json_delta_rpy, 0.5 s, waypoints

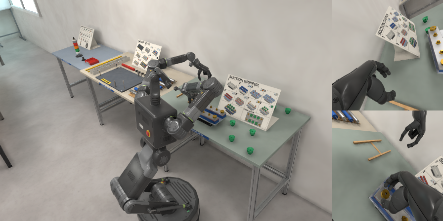R 395 119 960, 0 -1 -100, 89 45 -1, 32, tips 14 23 123, 24 70 125, 5 69 125, -10 42 57, -22 41 52. L 620 262 1042, 0 -1 -100, -70 71 -1, 47, tips 15 -16 124, 24 -77 125, 6 -77 125, -10 -41 66, -22 -40 59. Base. Camera -577 -1288 2066, 39 74 -55, 85 -52 -11

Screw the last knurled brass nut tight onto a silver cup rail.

{"right": {"position": {"x": 0.3, "y": -1.4, "z": 0.8}, "rotation": {"roll": -0.2, "pitch": -0.1, "yaw": 46.3}, "grip": 0.40, "thumb": {"thumb_x": 0.6, "thumb_y": -3.3, "thumb_z": 0.6}, "index": {"index_x": -0.6, "index_y": 3.4, "index_z": 0.0}, "middle": {"middle_x": 1.1, "middle_y": 4.0, "middle_z": 1.1}, "ring": {"ring_x": 0.1, "ring_y": -1.4, "ring_z": 6.5}, "little": {"little_x": 0.6, "little_y": -2.2, "little_z": 6.3}}, "left": {"position": {"x": 0.6, "y": -1.5, "z": 0.0}, "rotation": {"roll": 0.0, "pitch": 0.1, "yaw": 0.0}, "grip": 0.49, "thumb": {"thumb_x": 0.6, "thumb_y": -0.2, "thumb_z": 0.0}, "index": {"index_x": 0.0, "index_y": -0.1, "index_z": 0.0}, "middle": {"middle_x": 0.0, "middle_y": 0.0, "middle_z": -0.3}, "ring": {"ring_x": 0.0, "ring_y": 0.0, "ring_z": 0.1}, "little": {"little_x": 0.2, "little_y": 0.0, "little_z": 0.0}}, "base": {"forward": 0.3, "left": -0.1, "turn_left": 0.0}}
